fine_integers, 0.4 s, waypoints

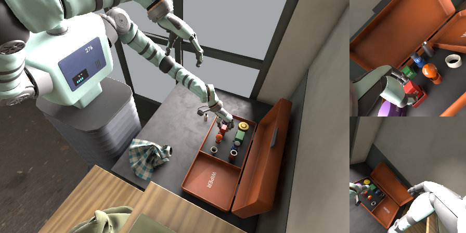R 471 57 1227, 0 0 -100, 100 0 0, 81, tips 13 -10 103, 18 89 104, 3 90 105. L 615 214 780, 12 -7 -99, -99 0 -12, 18, tips 13 -21 104, 18 -51 106, 3 -52 105. Base. Camera 677 -357 1527, -32 55 -77, 88 47 -3
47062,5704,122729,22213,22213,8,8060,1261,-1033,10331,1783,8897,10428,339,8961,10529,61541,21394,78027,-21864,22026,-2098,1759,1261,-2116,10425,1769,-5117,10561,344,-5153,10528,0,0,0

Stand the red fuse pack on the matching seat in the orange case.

47103,5710,122696,22214,22214,-5,8060,1258,-1031,10331,1785,8896,10429,337,8961,10529,61560,21422,77170,-21808,21989,-2057,237,1377,-3335,10135,1722,-4317,10306,374,-4822,10402,-2,13,2
